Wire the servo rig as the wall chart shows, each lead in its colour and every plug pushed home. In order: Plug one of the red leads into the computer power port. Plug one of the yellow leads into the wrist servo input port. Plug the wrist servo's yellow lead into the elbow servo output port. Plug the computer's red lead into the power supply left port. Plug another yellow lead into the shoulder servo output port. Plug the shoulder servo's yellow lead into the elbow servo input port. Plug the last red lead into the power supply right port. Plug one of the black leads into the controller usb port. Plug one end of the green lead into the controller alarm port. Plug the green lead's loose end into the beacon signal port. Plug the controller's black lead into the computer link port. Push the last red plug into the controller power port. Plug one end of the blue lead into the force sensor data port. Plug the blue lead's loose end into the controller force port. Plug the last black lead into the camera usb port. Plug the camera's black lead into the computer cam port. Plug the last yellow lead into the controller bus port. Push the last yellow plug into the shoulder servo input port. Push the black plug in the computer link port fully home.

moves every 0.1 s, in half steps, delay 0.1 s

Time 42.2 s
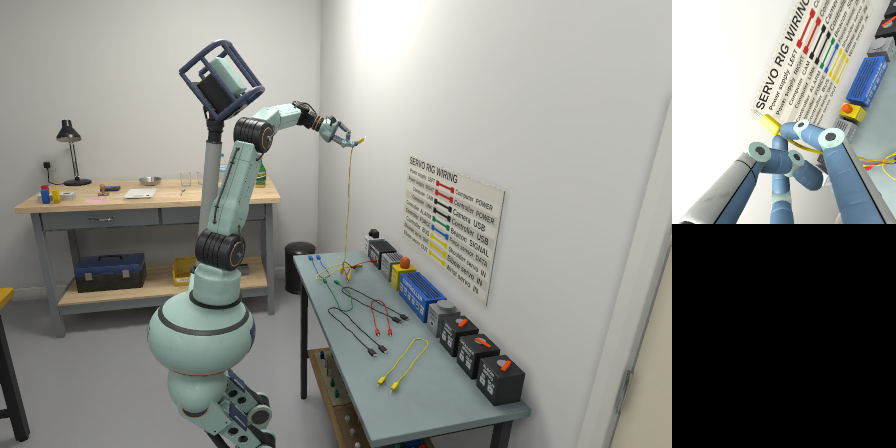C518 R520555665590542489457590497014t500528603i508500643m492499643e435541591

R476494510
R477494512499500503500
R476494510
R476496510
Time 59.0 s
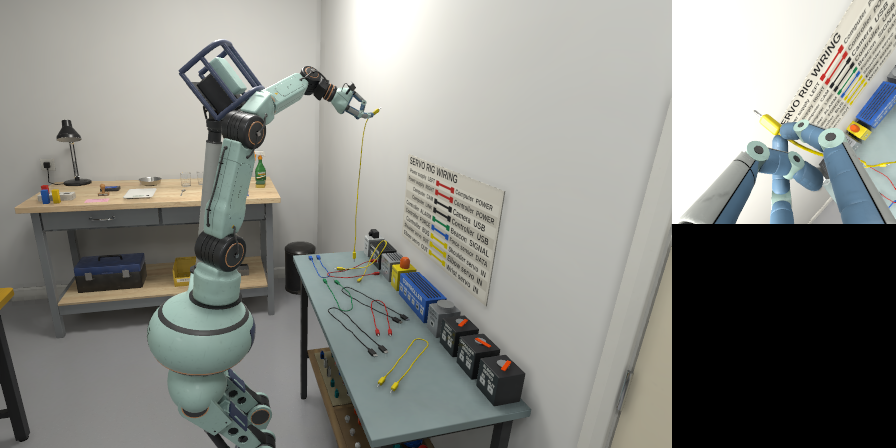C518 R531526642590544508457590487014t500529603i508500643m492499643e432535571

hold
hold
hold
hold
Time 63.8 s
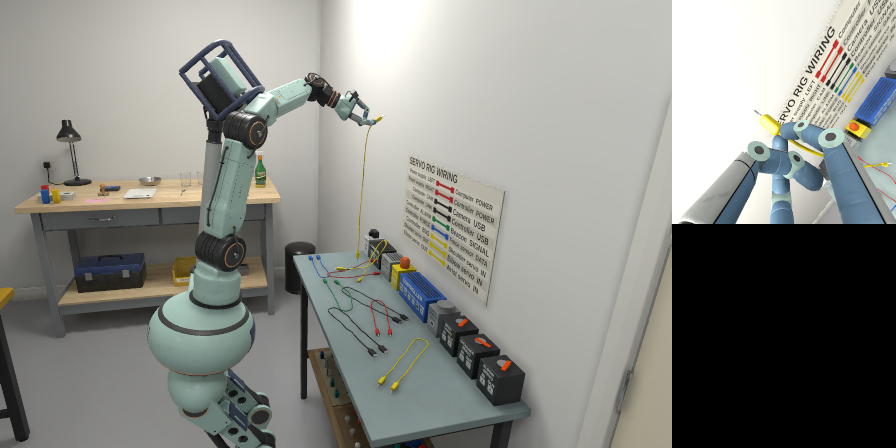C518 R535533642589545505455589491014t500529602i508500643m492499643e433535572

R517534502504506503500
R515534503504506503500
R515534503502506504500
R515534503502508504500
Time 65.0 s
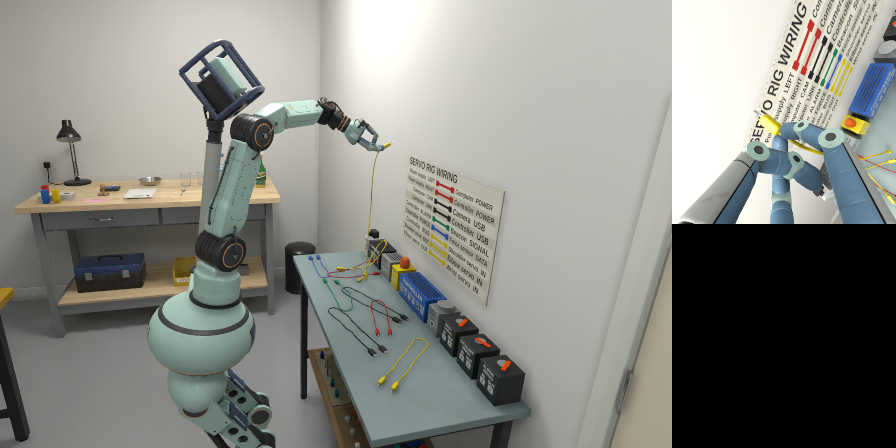C518 R544556642587550497450587502014t500529603i508500643m492499643e437537576

R492534477
R489540465498500501500
R483542455
R480544445
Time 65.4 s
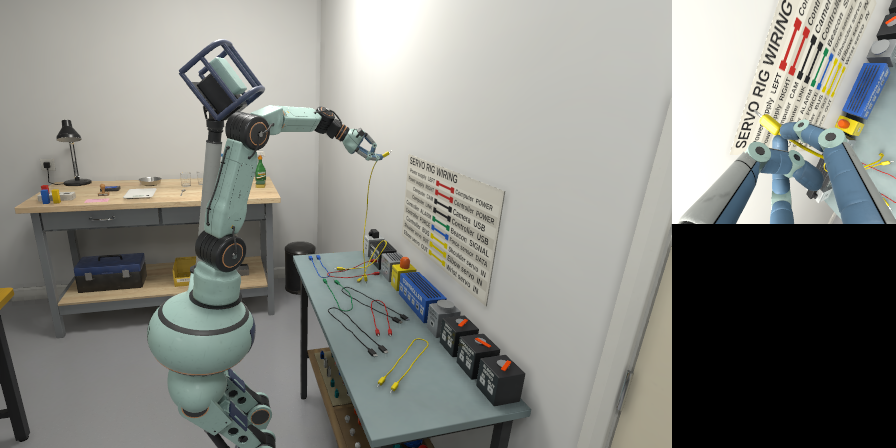C518 R542564637587550497450587502014t500529602i508500643m492499643e434535571

R480546440500500500500
R479548439
R480548440
R478550437498500501500
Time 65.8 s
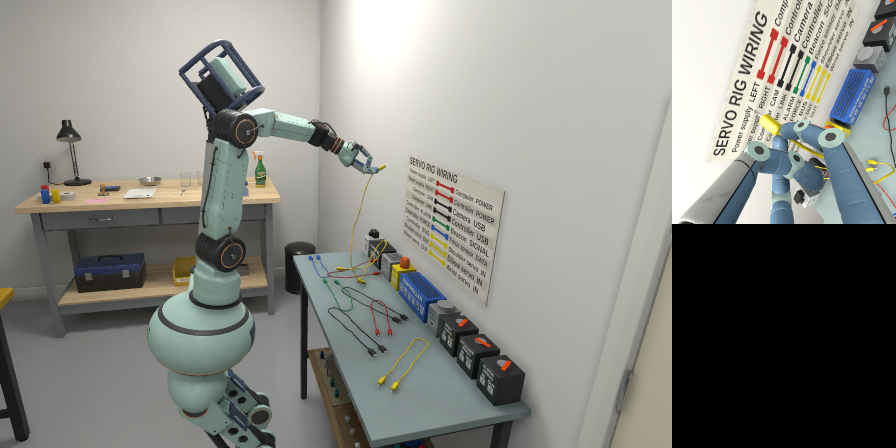C518 R537574624587549497451587502014t500529602i508500643m492499643e426533561

R476554433494498501500
R475560427492494502500
R476564424490494503500
R478564423488496504500
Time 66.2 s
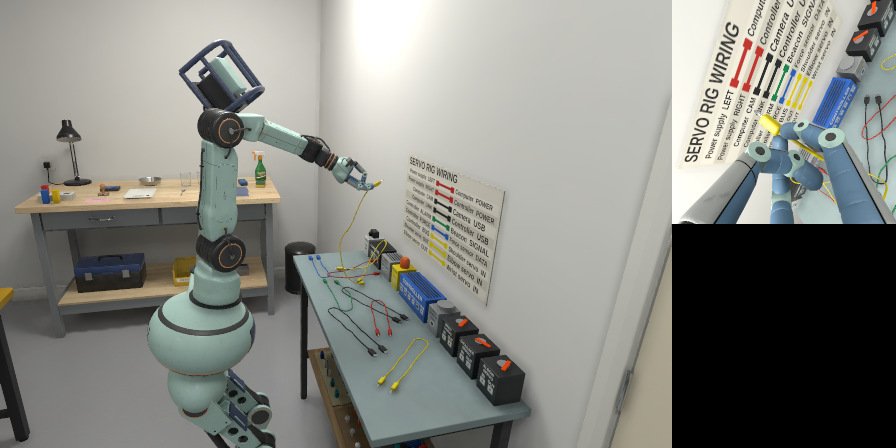C518 R532587609587549498451587497014t500528603i508500643m492499643e417532553

R483566425488496504500
R491572426488498506500
R499572428489500510500
R505574427490500512500
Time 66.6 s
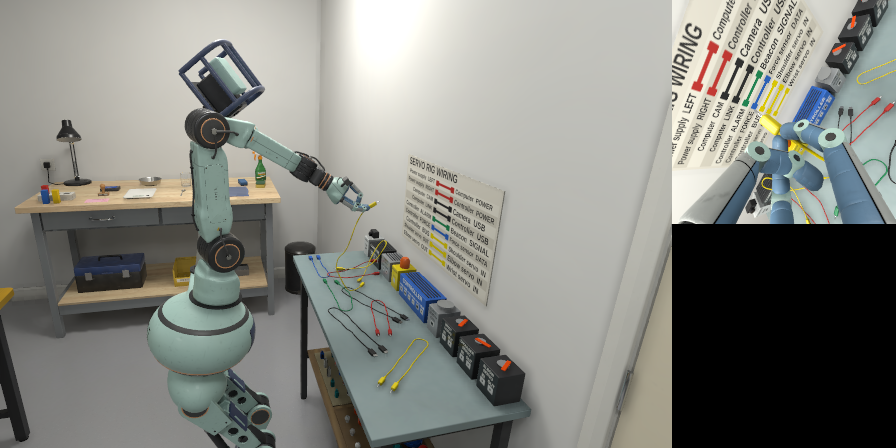C518 R528601593586551496449585488014t500529602i508500643m492499643e410532550

R509574427491502514500
R514574427494504514500
R517572430495504516500
R523572432496504518500
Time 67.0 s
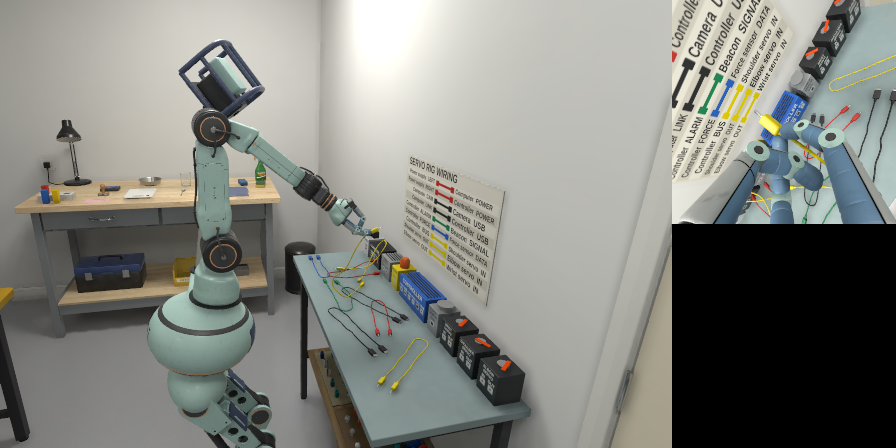C518 R530618576580559493440579484014t500529603i508500643m492499643e413532556

R527574431499504519500
R530574432500504518500
R534572435501502520500
R537574438503502519500
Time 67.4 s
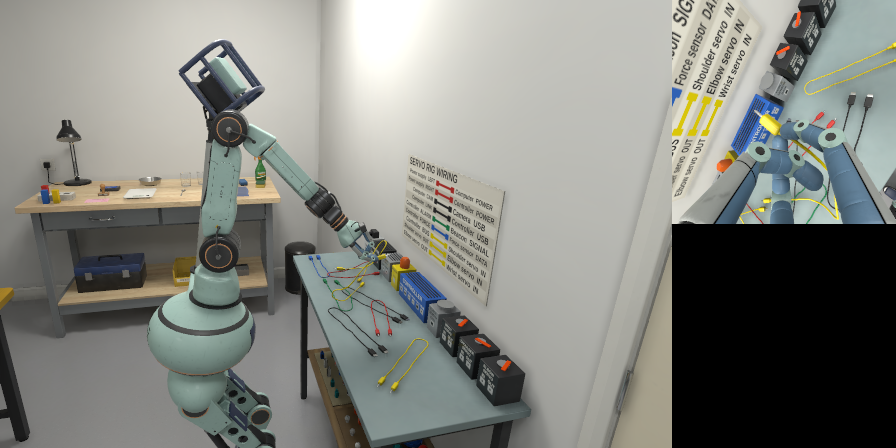C518 R535635561571570490430569485014t500529602i508500643m492499643e426533561

R541574440505500518500
R546574442505498518500
R553570450506496515500
R561568457507494514500
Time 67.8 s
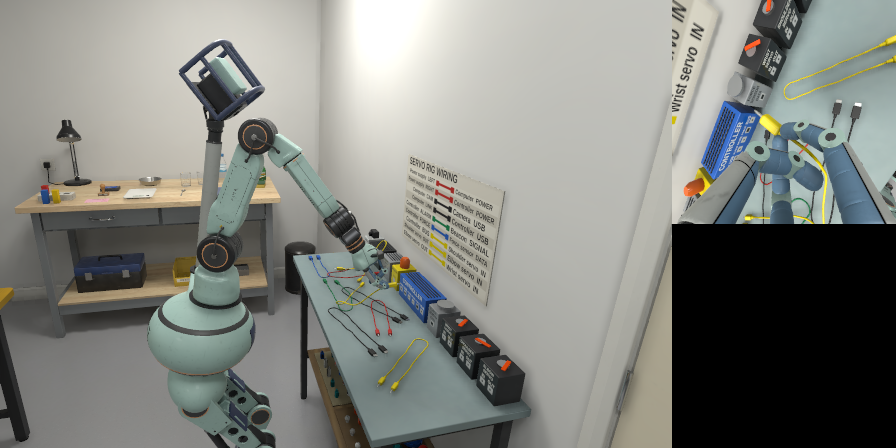C518 R544652548560580493420559487014t500529602i508500643m492499643e447538559

R572566465508494511500
R576564469507492510500
R576562474506490508500
R572558478505488506500
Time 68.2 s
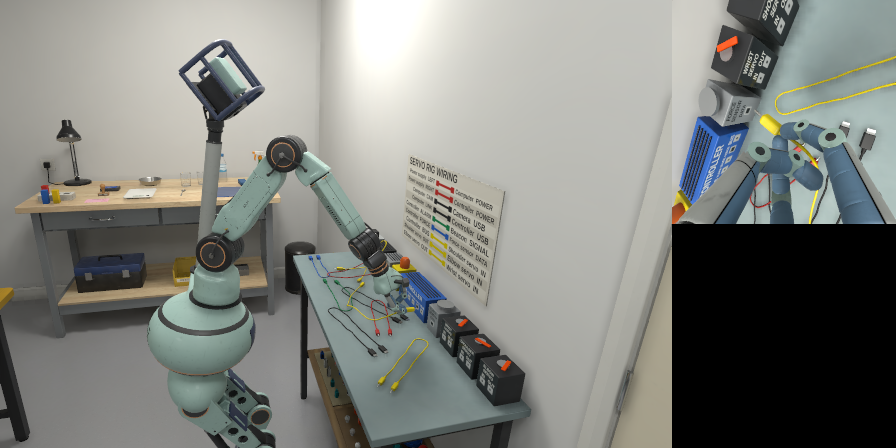C518 R559667539552586501415551486014t500528603i508500643m492499643e468550552

R559556483504488507500
R544554488504488507500
R529546496504490507500
R516536501504492507500
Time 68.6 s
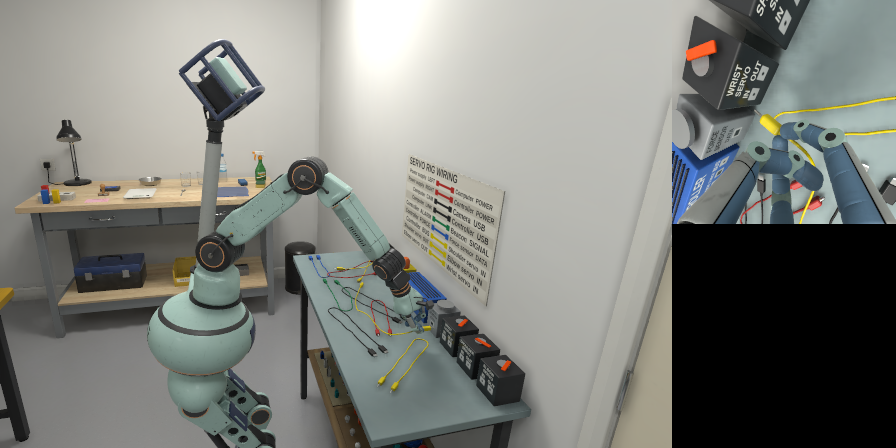C518 R571681535545589509413546480014t500529602i508500643m492499643e483564546

R505520502
hold
hold
hold
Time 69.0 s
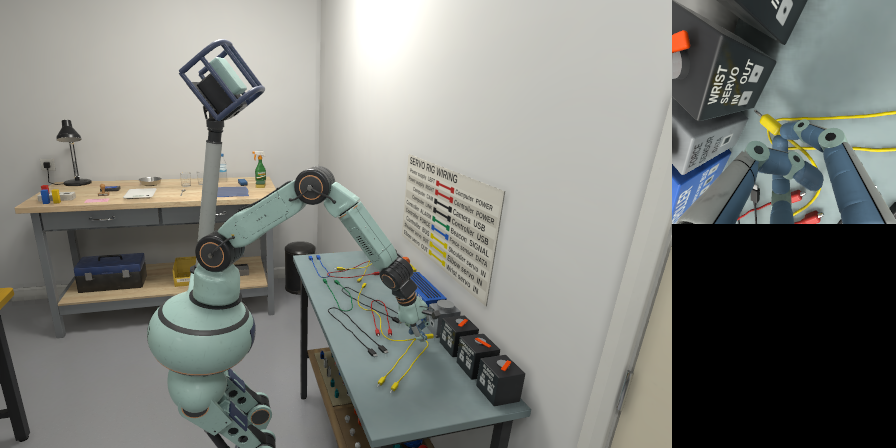C518 R573686535542590512413543478014t500529603i508500643m492499643e487569545

hold
hold
R515510503501498497500
R531518507
R531514507501500497500
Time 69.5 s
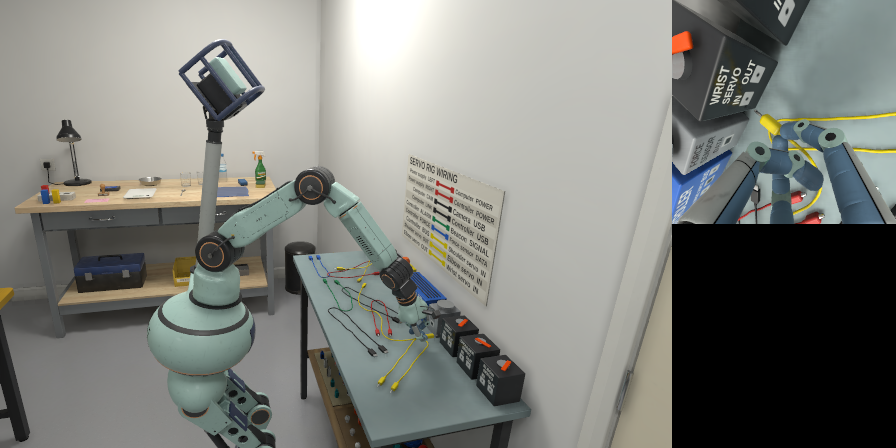C518 R574686535543590512413544477014t500529602i508500643m492499643e487570545

R523506506
R516502505
R513500504
hold
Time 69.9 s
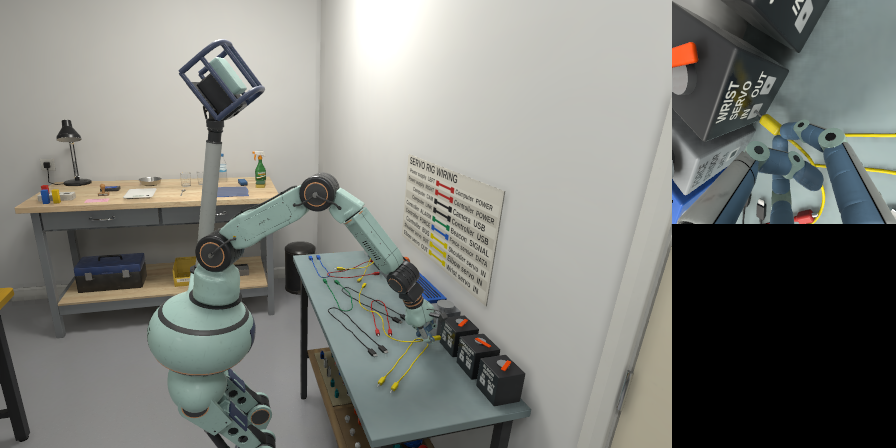C518 R580689537543589513414545477014t500529602i508500643m492500643e490574545

hold
hold
hold
R509498500
R512498501
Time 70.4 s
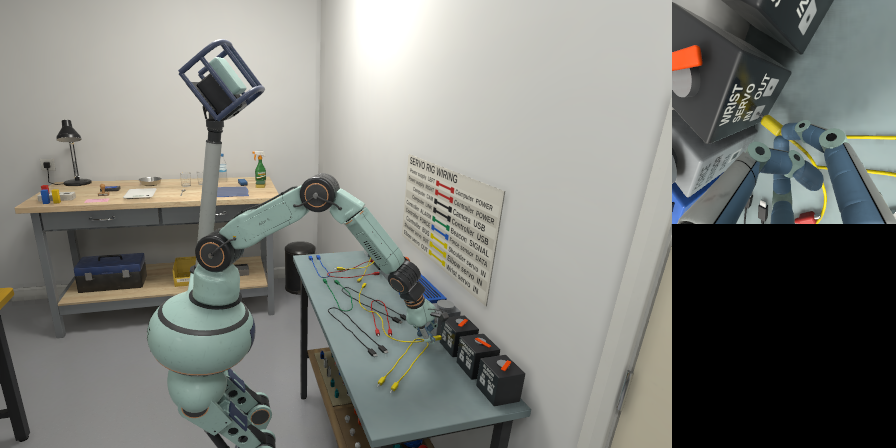C518 R580688537543589513414545478014t500529602i508501643m492501643e490575545

R511496503
R509496504
R510496506
R511502508
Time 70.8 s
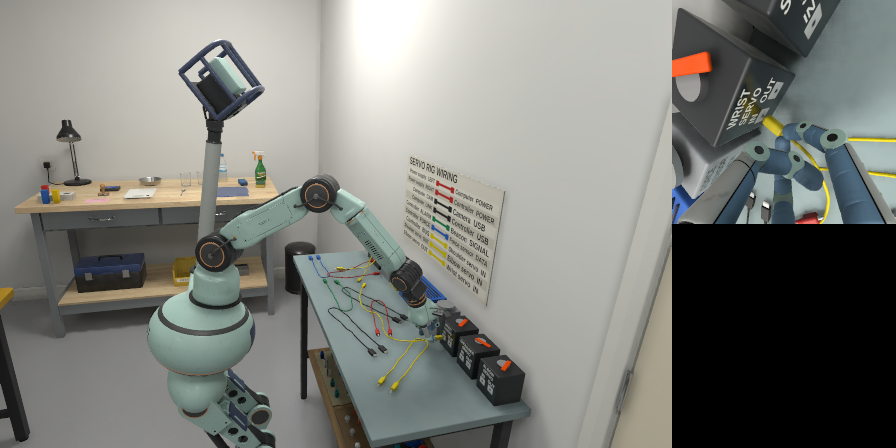C518 R582688537543589513414545477014t500529602i508503643m492503643e491575545

R512504505
R512504501
R513502500t500500498
R515500499
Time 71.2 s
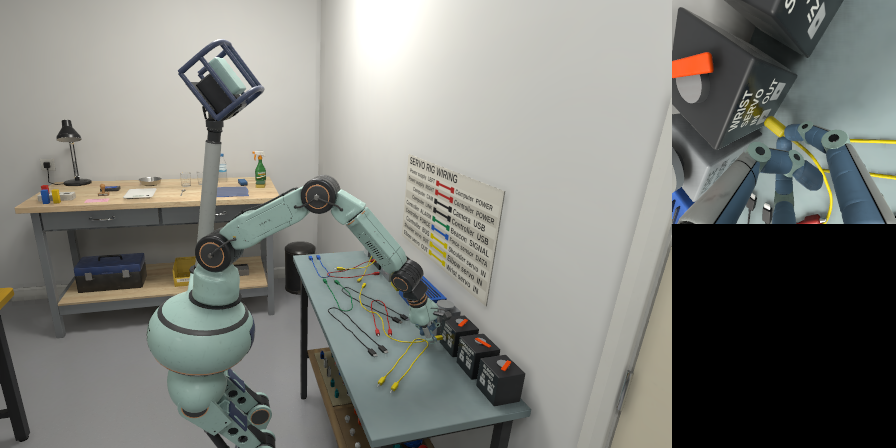C518 R583688537543589513414545478016t500528602i508505644m492505644e491576546

R514498502m514493491
R512496505499500498500m514492491
R511500508t500500501i487491491m514491491
hold
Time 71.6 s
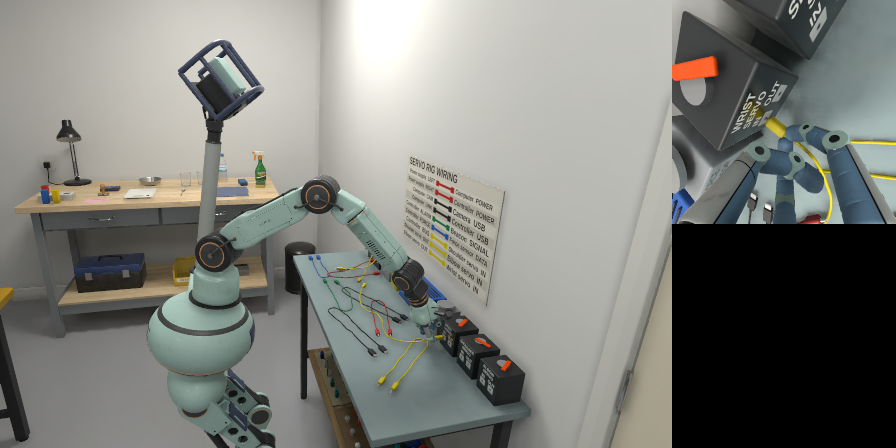C518 R583687537543589513414545477017t500529601i508507644m492507644e491576546

R513504504
R512506501
R511502499
R512500498
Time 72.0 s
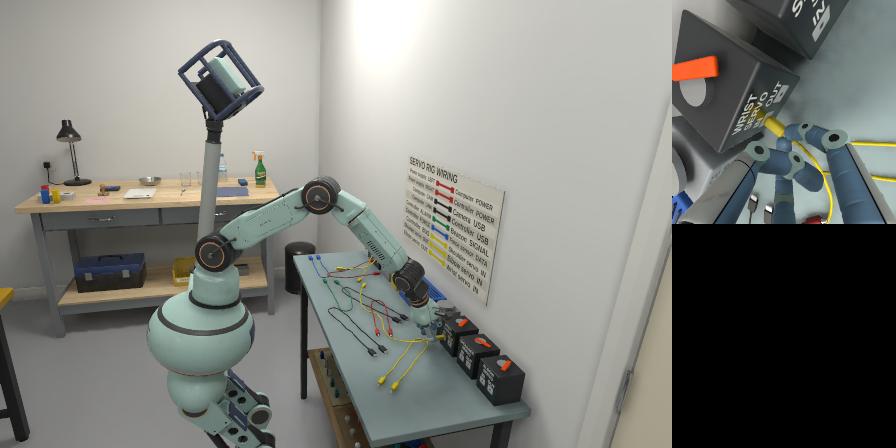C518 R584688538543589513414545477015t500528602i508505643m492504644e492577546

R514498502
R512498505
R512500505
R512504505
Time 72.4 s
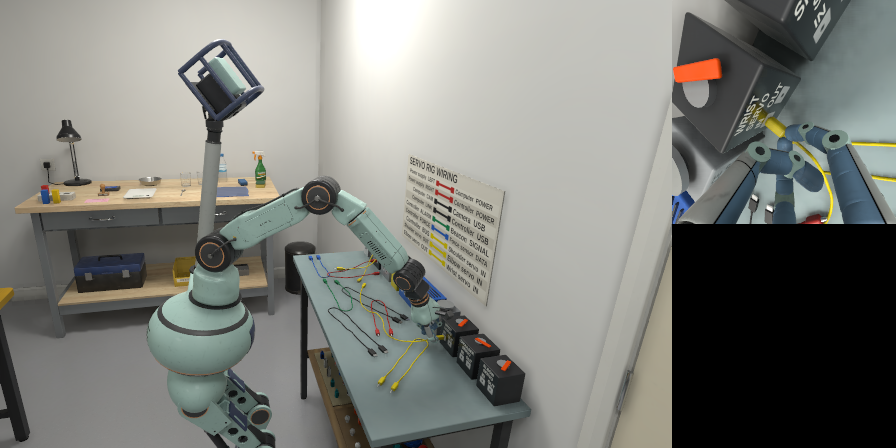C518 R584687538543589512414545477017t500529602i508506644m492506644e492577546

hold
R513506502
R514504502
R515502499
R514502502
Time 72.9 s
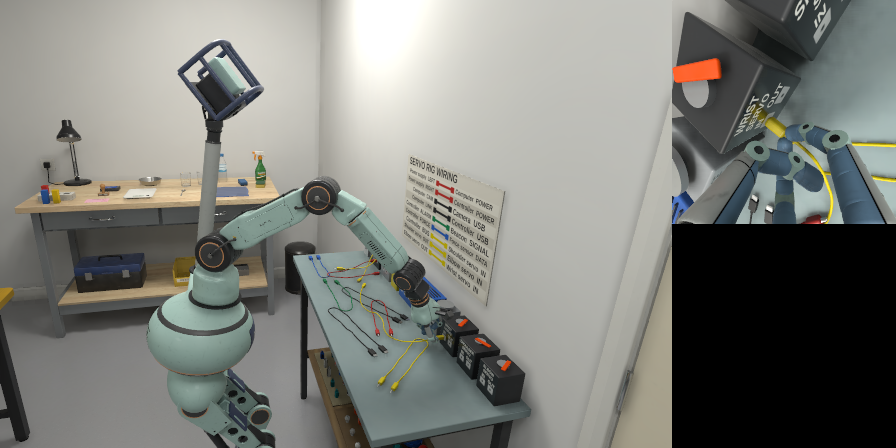C518 R584688538543589513414545477017t500529602i508506644m492506644e492577546

R513502504
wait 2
R511504503
R505504502
R502504499
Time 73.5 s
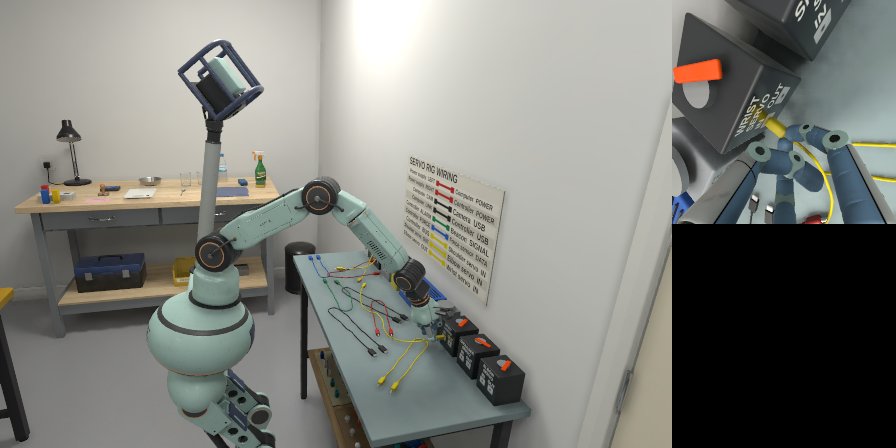C518 R584688538543589512414545477017t500529602i508506644m492506644e492577546

R497502499
R497502499
R497502499
R495500498
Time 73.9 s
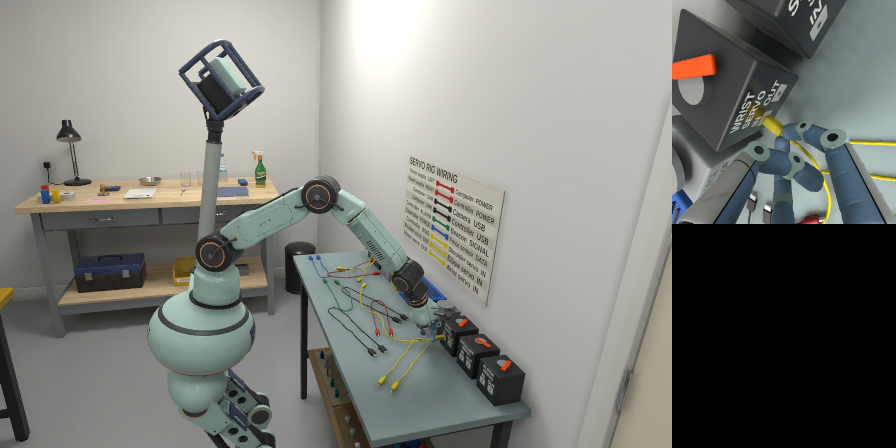C518 R583688537544589512414545477014t500529602i508502643m492502643e491576546

R495500498
Rt500500499
hold
Ri487499493m513499493
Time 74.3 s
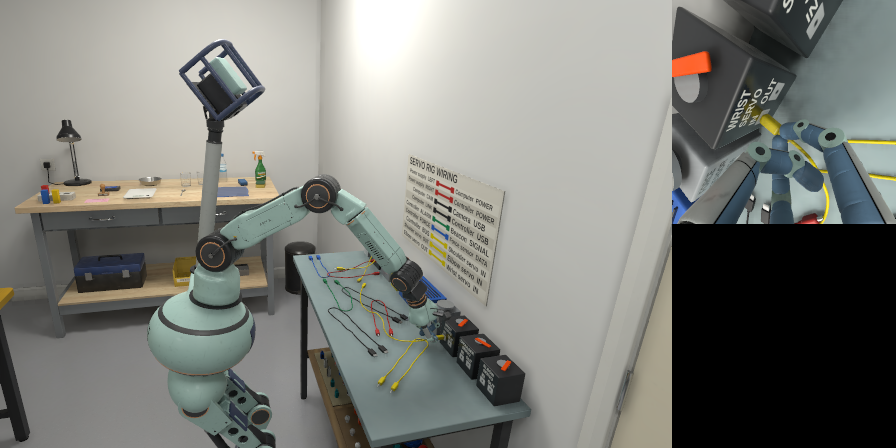C518 R582688537544589512414545477014t500529601i508499642m492499643e491575545

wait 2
Rt500500501i509505500m491505500
Ri508505499m492505499
Rt500500501i508505499m492505499
Rt500500501i507506503m492506503
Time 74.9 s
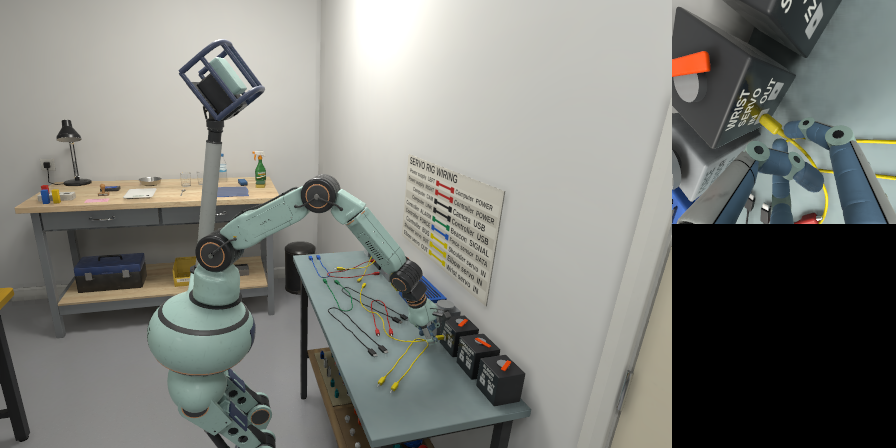C518 R582688537544589512414545477021t500529602i513503641m486503642e491575545

Ri503505504m498505504
Rt500500499i499503504m501503504
Rt500499498i498501503m503501502
hold
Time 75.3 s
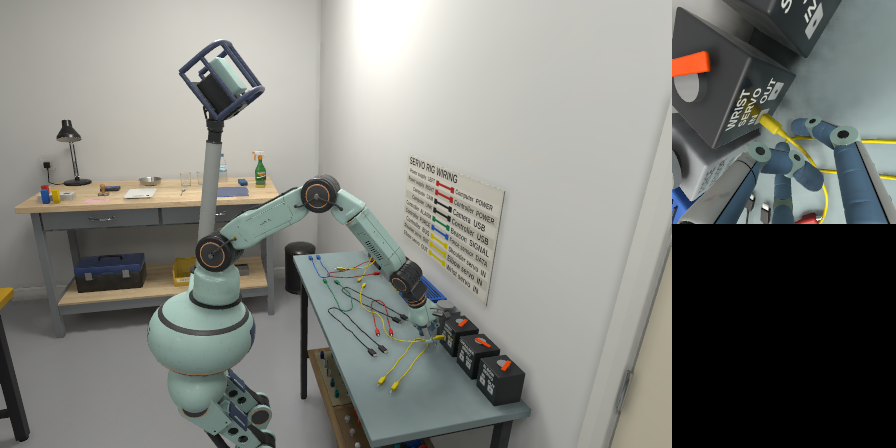C518 R582688537544589512414545477028t500529602i517508645m483508646e491575545

Ri499500501m501501501
hold
Rt500501501i499501500
Rt500501502
R497496499
R484474495
R469450492
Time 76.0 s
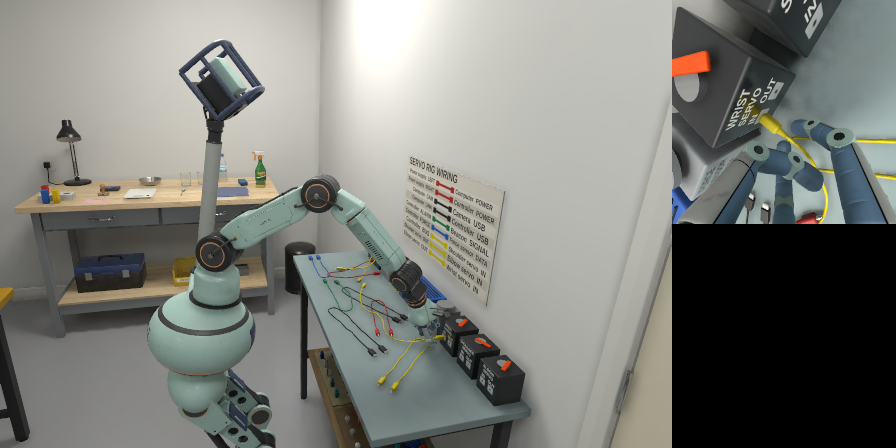C518 R582688537544589512414545477027t500529602i515509647m484509647e491575545

R458444488
R452454487
R460466489
R472476494
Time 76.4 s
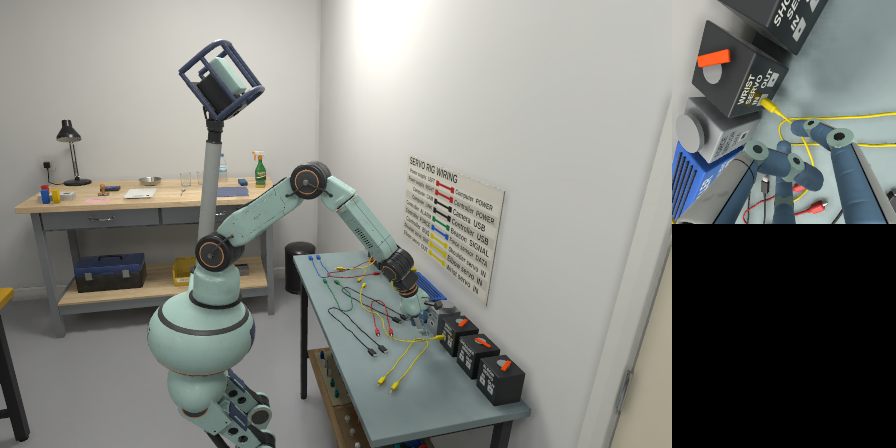C518 R573677535544589512414546477027t500529602i515509647m484509647e483564546

R487488496
R496496497
hold
hold
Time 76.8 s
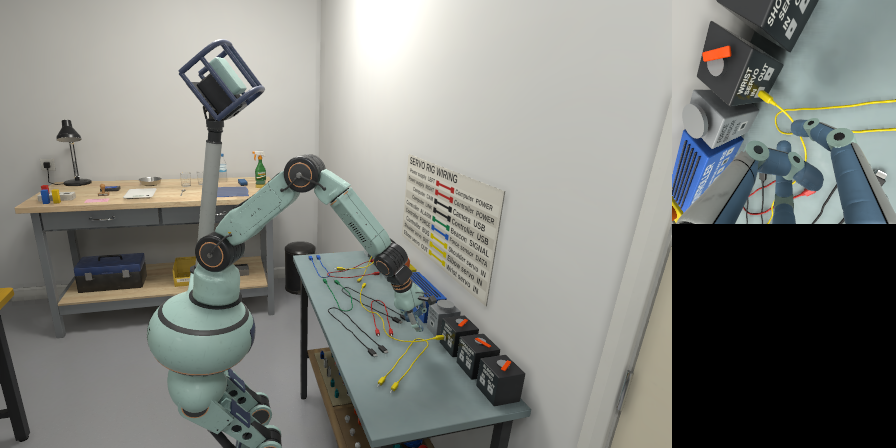C518 R570674534544589512414546477027t500529602i515509647m484509647e480561546

B500498500
B501492500
B502483501
B503476501
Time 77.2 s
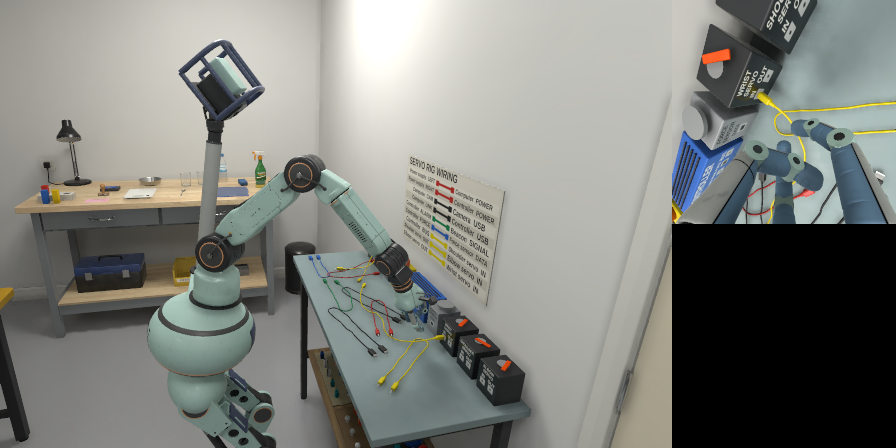C518 R570674532544589512414546477027t500529602i515509647m484509647e480561544

B504472501
B504472501
B503475501
B502481500
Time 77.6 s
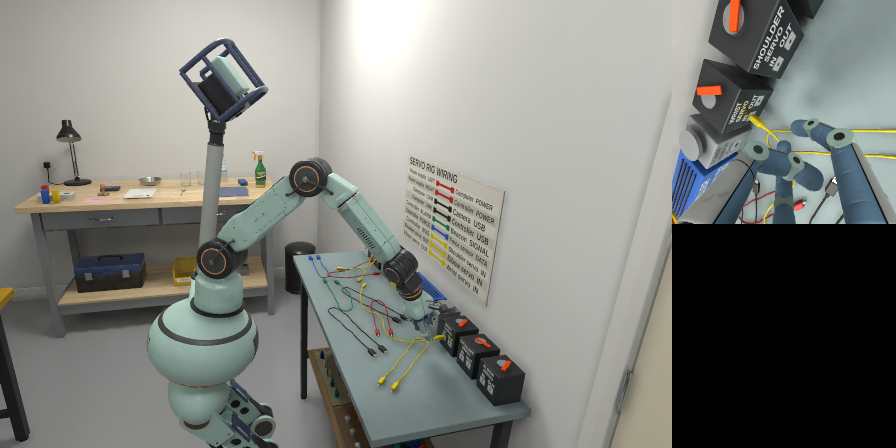C518 R575674521544589513414545477027t500529602i515509647m484509647e484561534

B501489500
hold
hold
hold
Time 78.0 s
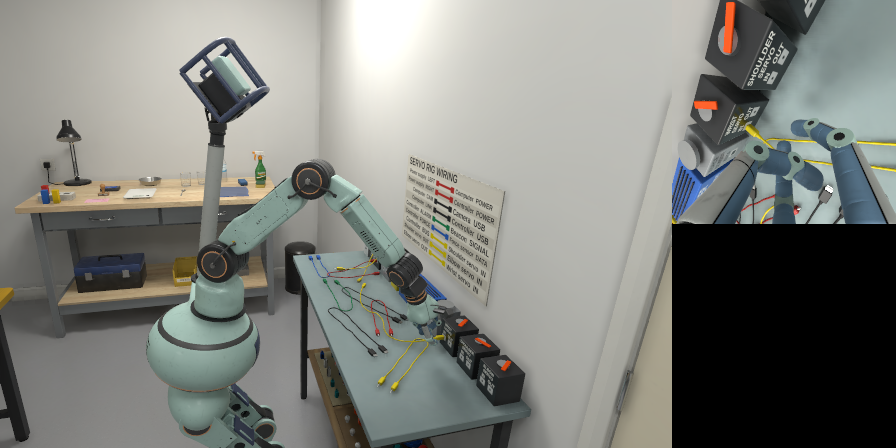C518 R576674517544589513414545477027t500529602i515509647m484509647e486561528

hold
hold
hold
hold
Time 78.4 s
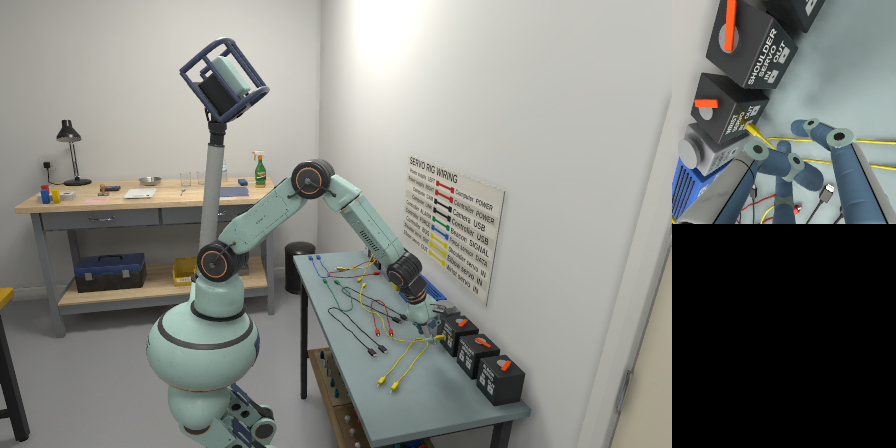C518 R576674517544589513414545477027t500529602i515509647m484509647e486561529

hold
R488504529503494501500
R473506561504486500500
R465506584504482500500
R460506591504480500500
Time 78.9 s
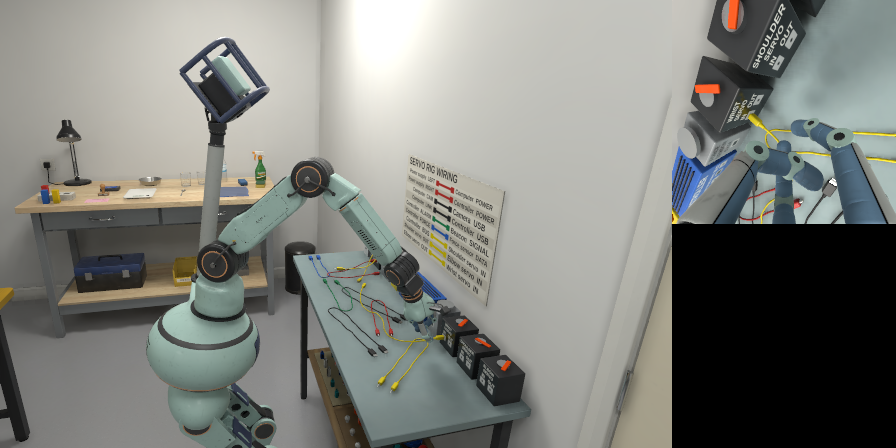C518 R574675524543589516415546473027t500529602i515509647m485509647e485560531

R459506594506480499500
R462506595506478499500
R460504596506478499500
R458502597506478499500
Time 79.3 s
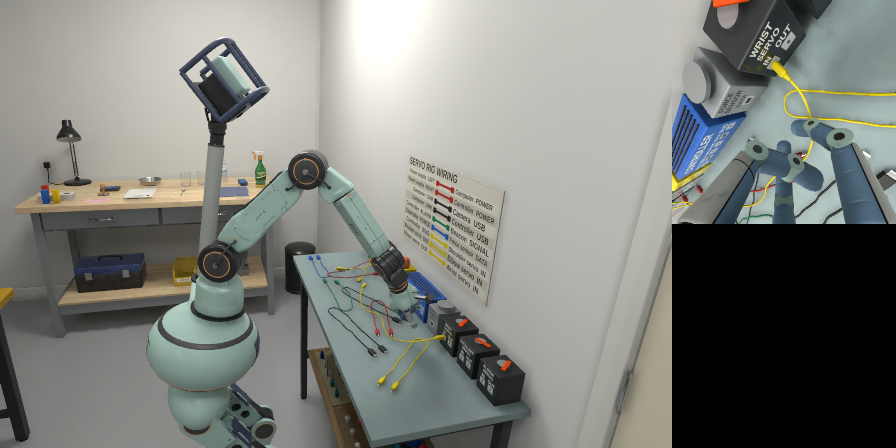C518 R565676545540588526421548462027t500529602i515509647m485509647e482556538

R460502596505478497500
R460500596505476497500
R460500596505476497500
R458500597504476495500
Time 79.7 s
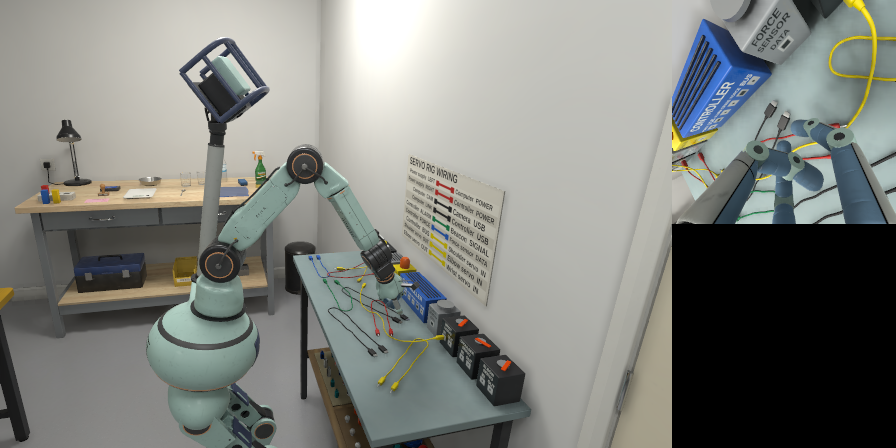C518 R556676567537586535429550451027t500529602i515509647m485509647e479554545

R460500596504476495500
R460500596504476495500
R460502596503476494500
R460504596503476494500
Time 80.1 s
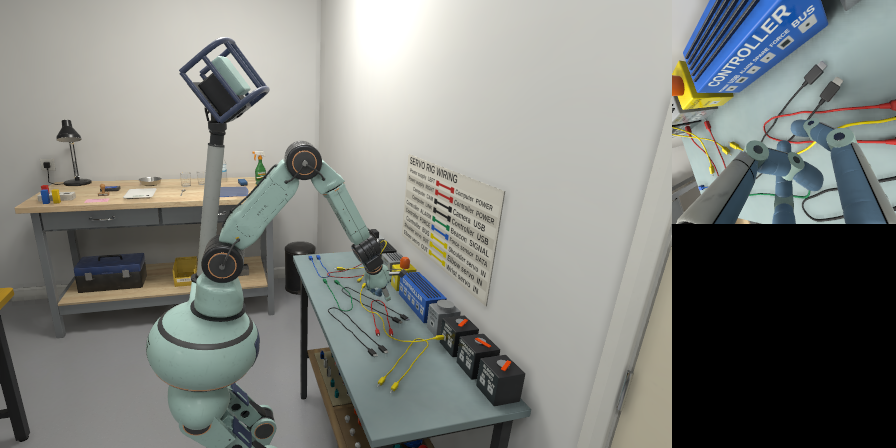C518 R547676589533584544441554441027t500529602i515509647m485509647e477553552

R459510594503476494500
R459516594503476494500
R461524593504476495500
R464532587503478496500
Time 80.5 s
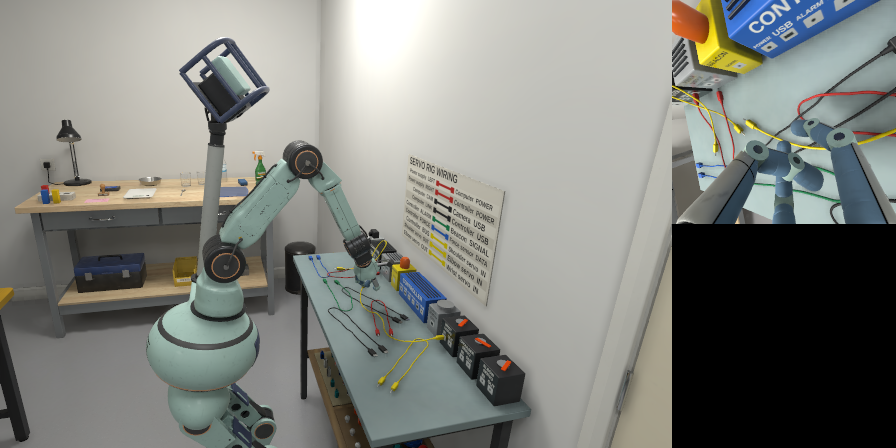C518 R538678610528581551455558432027t500529602i515509647m485509647e476554561

R470534577500482496500
R473534564500484496500
R478530548501488497500
R486524534501492497500
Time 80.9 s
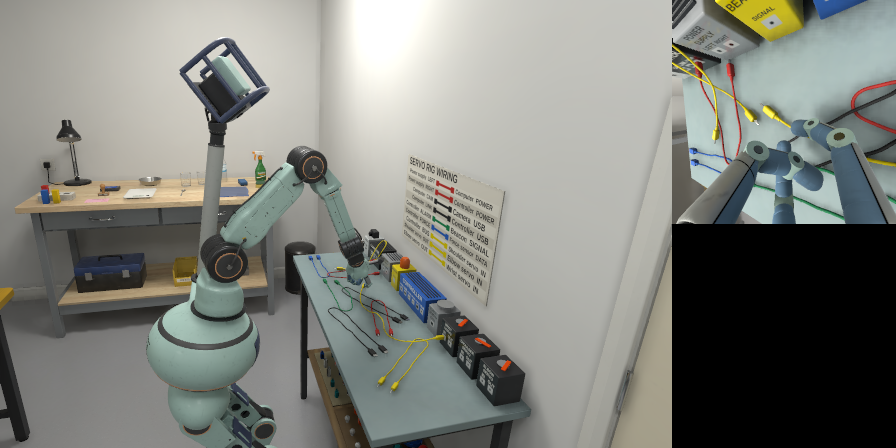C518 R530686627523581554467559426027t500529602i515509647m485509647e479560570

R493512517
hold
R500500500
hold
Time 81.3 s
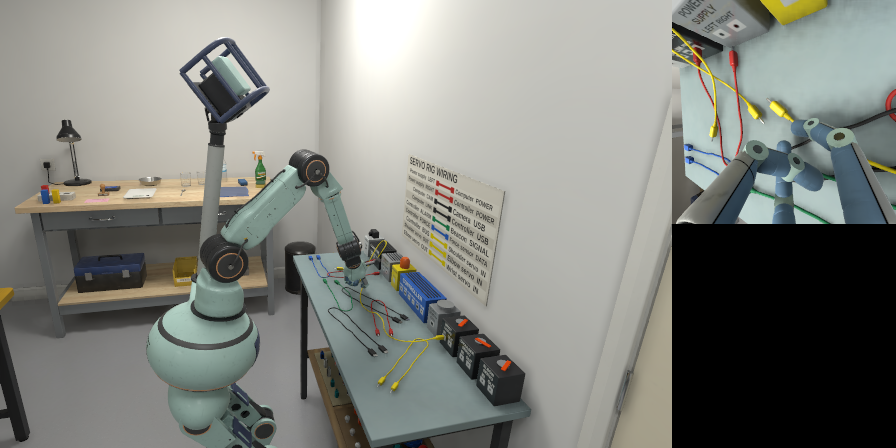C518 R528689632522580555471560425027t500529602i515509647m485509647e480562573

R501500502
R511498512500498500500
R520498521498496501500
R521506523
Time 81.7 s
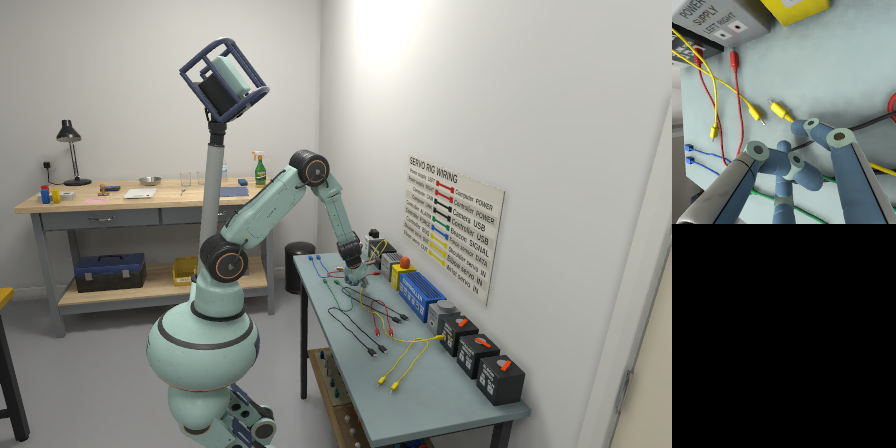C518 R529689633522580556471560425027t500529602i515509647m485509647e481563574

R518516518498498501500
R510522511
R504520503
hold
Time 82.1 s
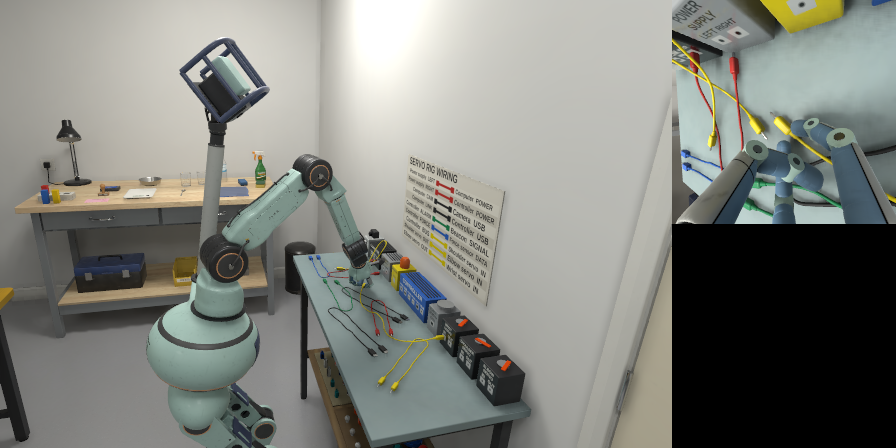C518 R533692637520581555472558424027t500529602i515509647m485509647e483567576

R500502500
hold
hold
hold
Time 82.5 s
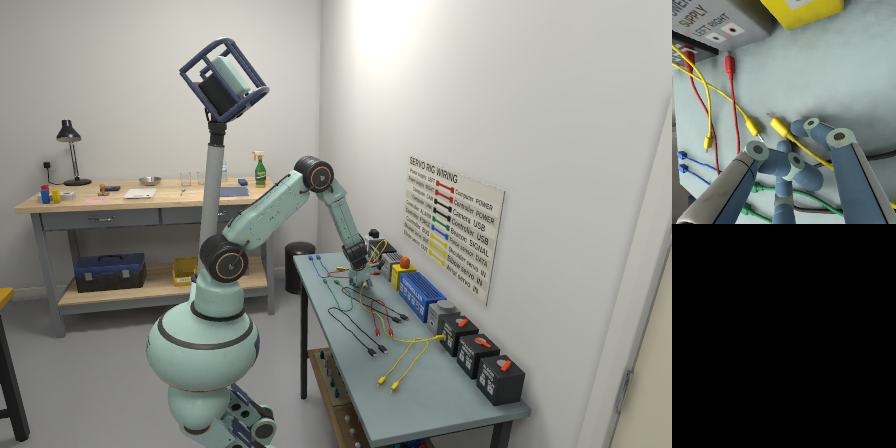C518 R533693637520581555472559424027t500529602i515509647m485509647e484568577

R500502500
R500504500
R500506500
R500506500
R500506500m501500500
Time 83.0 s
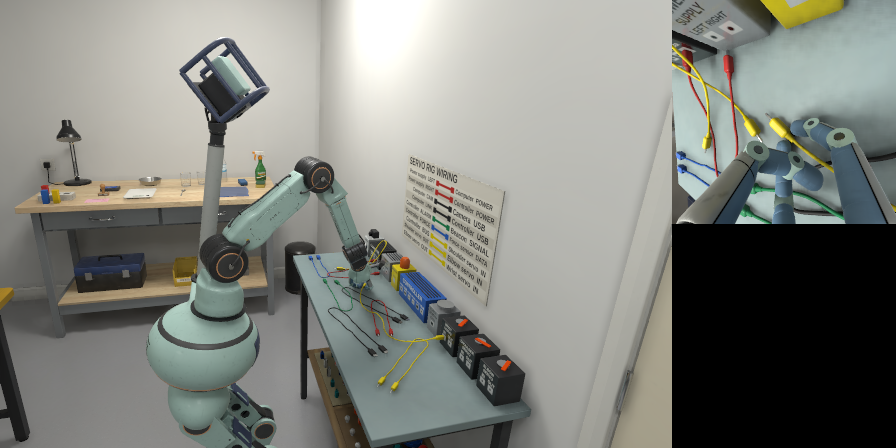C518 R533694637520581555472559424026t500529602i515509647m485508647e484568577

R500508500
Rm501502500
Ri501503501m500504500
Ri501504502m500506501
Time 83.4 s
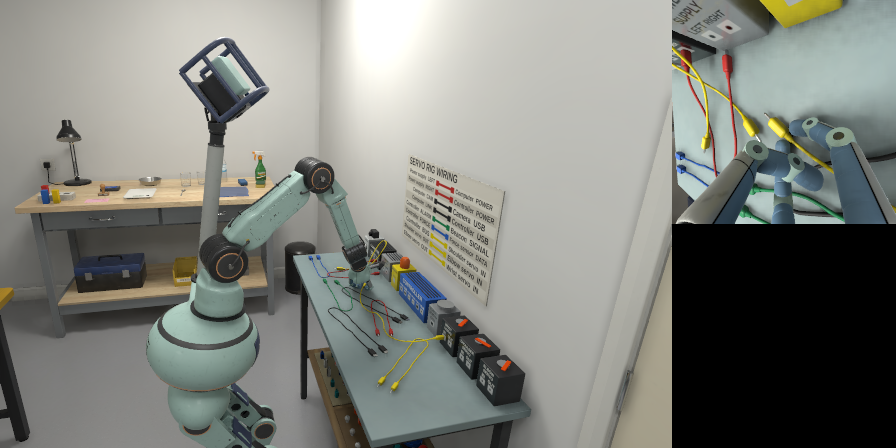C518 R533694637520581555472559424025t500529602i515507646m486507646e484569577

Ri501506503m499508502
Ri490498500m510499500
Ri482491489m517492490
Ri484492489
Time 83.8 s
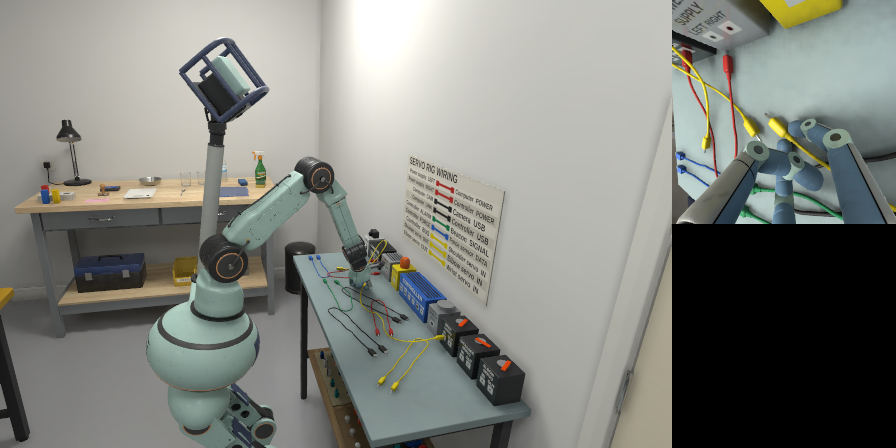C518 R533694637520581555472559424019t500529602i510506646m490507646e484569577

Ri489496492m509497493
Ri491501496m508501496
hold
Rt500500499
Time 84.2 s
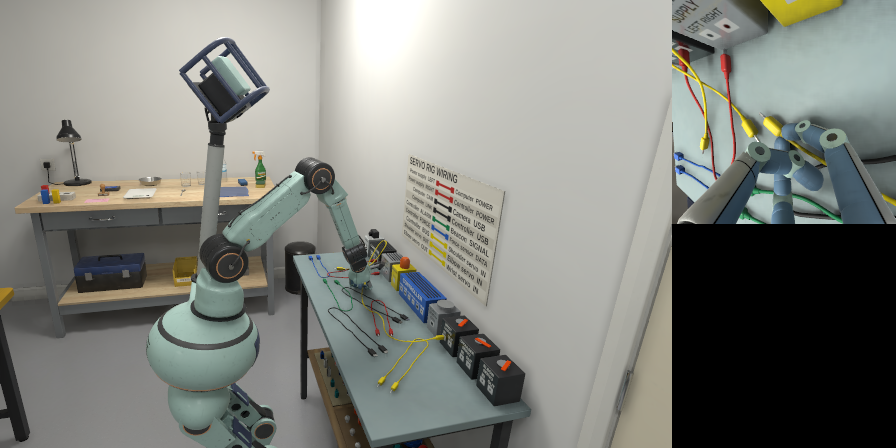C518 R533695637520581555472559424015t500529602i508502643m491503643e485569577

Rt500499498
hold
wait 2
Rt500500501i489495494m511495495
Rt500501502i484492488m517492488
